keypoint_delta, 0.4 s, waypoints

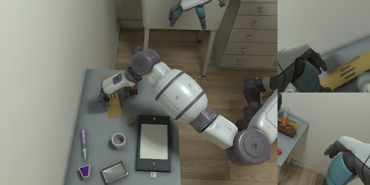R 219 877 1009, 0 100 0, -98 0 20, 119, tips 21 -14 152, 30 130 154, 6 130 155. L -94 986 678, 0 100 0, 97 0 23, 47, tips 22 -23 153, 33 -90 154, 9 -91 154. Base. Camera 1054, 0 81 59, 100 0 0

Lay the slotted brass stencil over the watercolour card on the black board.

R500500500 L485511520477500494523500505t501479496i499509498m499509497 B500500500
